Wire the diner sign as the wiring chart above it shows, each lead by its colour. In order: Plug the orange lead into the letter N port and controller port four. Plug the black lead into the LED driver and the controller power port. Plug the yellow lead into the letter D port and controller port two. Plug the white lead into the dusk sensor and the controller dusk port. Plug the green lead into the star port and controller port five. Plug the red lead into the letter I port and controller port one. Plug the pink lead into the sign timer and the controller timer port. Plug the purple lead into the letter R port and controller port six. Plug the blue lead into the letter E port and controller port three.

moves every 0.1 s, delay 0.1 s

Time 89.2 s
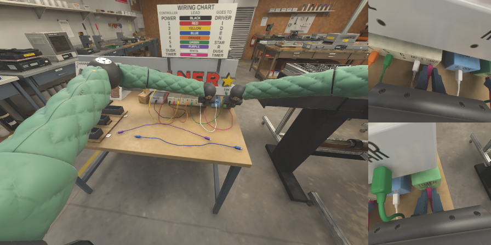C539 R581617446509577563599500486012e647524320 L539617451508577563599500486012e421537372 E508538

R500498506
hold
R500499506502500500500
hold
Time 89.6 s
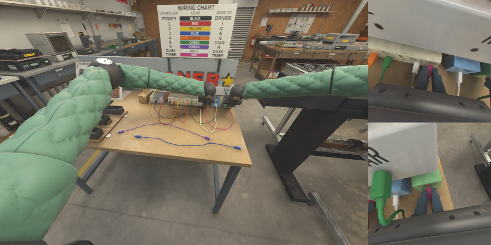C539 R581617447509577563599499486012e647524320 L539617452508577563599500486012e422537373 E508538

hold
R500498503 L499499503
R499499500502500500510 L498499500501500500510
R499498499502500500509 L498499499501500500509
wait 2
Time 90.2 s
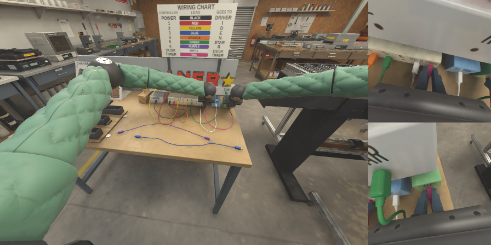C539 R581617445509577564599500486022e648524318 L539617451508577563599501486022e421537372 E508538

L499496497
R498492493 L498491492
R498485487 L498485487
R497474479 L496474479e497489498
